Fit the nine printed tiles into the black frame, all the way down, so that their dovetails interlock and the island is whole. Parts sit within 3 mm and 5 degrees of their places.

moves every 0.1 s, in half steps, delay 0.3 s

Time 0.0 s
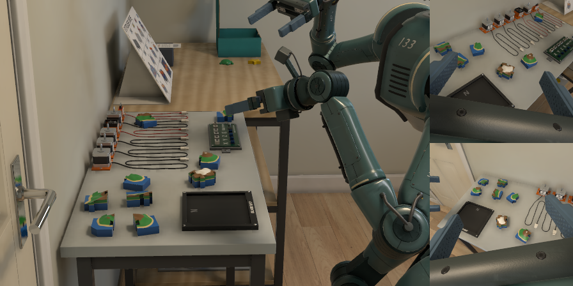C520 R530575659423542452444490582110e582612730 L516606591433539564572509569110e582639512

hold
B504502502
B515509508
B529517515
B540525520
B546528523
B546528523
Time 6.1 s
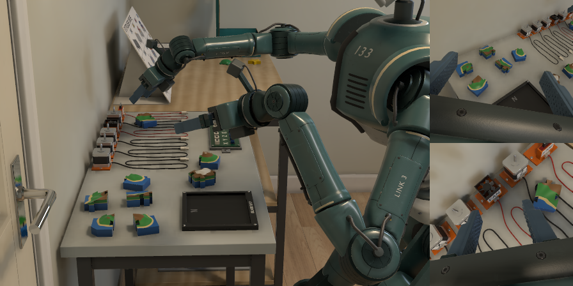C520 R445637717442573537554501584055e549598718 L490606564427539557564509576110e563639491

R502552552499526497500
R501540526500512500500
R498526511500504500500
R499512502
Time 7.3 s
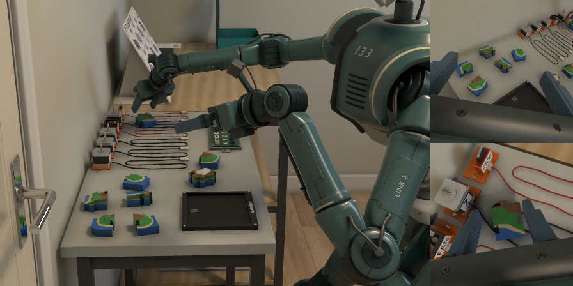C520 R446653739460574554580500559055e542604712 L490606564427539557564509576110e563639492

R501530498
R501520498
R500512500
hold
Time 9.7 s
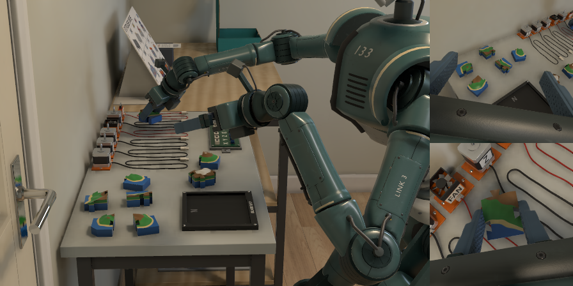C520 R452652721445574539558500581044e552602719 L490606564427539557564509576110e563639491

R543492372498434499500
R542494374498434499500
R544496375498434499500
R545496373498434499500
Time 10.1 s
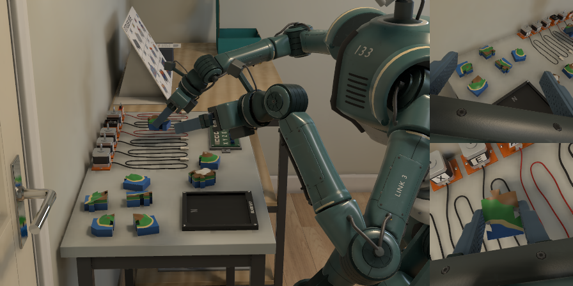C520 R459650698434574514521500598044e561598724 L490606564427539557564509576110e564639491

R550498374498434499500
R550500374499434502500e484498495
R550500376499434502500e474502489
R549500378498436499500
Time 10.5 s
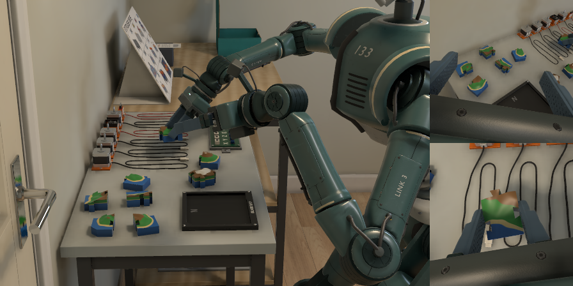C520 R470649669437575479468500595044e564597725 L490606564427539557564509576110e563639491

R552504377498436499500
R553506380500434500500
R554508381500434500500
R553510383500434500500
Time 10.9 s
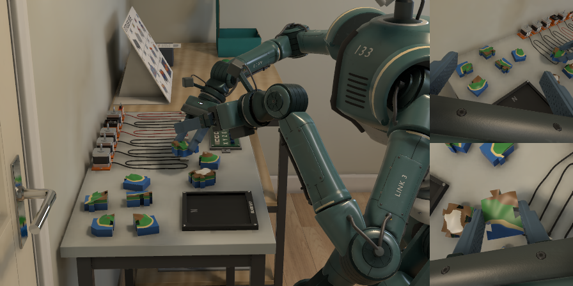C520 R481649642453574452429500570044e559598723 L490606564427539557564509576110e563639491

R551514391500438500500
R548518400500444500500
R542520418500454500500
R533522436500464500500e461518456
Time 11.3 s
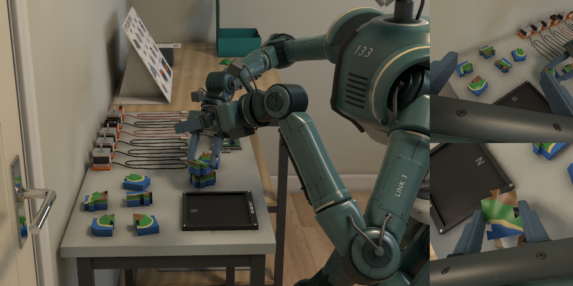C520 R492651617480575436404500530044e547604715 L490606564427539557564509576110e564639491

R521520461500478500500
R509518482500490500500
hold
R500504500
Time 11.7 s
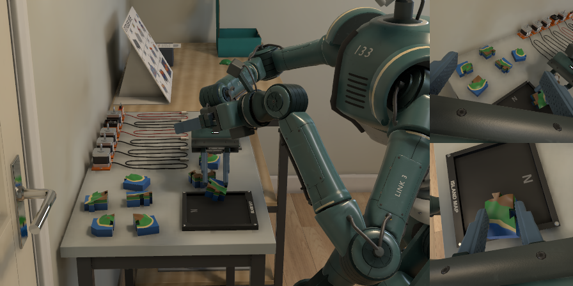C520 R500655601501575434400500498036e536610704 L490606564427539557564509576110e563639491

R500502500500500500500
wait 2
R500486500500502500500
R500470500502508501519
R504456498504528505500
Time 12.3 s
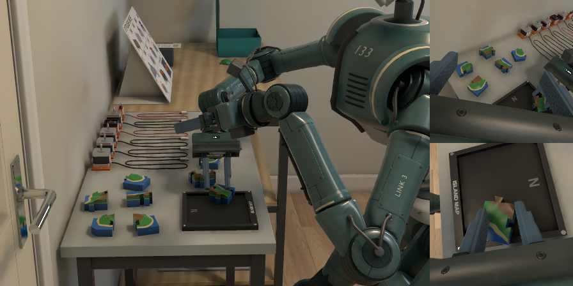C520 R501657600503575433400500496036e535611702 L490606564427539557564509576110e564639491

R508454495508550507500e507492511
R509470496508554507500e506510501
R507494497506546506500
R502504497502528504500
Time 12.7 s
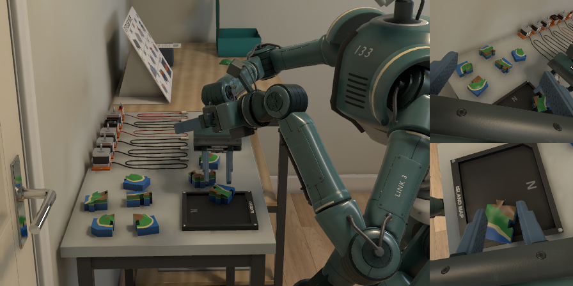C520 R501652600496576435400499504044e535608703 L490606564427539557564509576110e564639491

hold
hold
hold
R501508503499500497500
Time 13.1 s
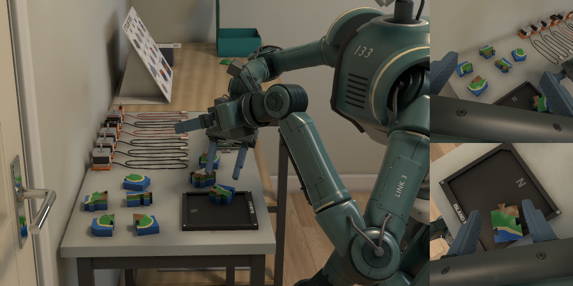C520 R503649599474578443407494535055e536611703 L490606564427539557564509576110e563639491

R501518503500498496500
R501532505
R501540505499498497500
R501540505498500499500
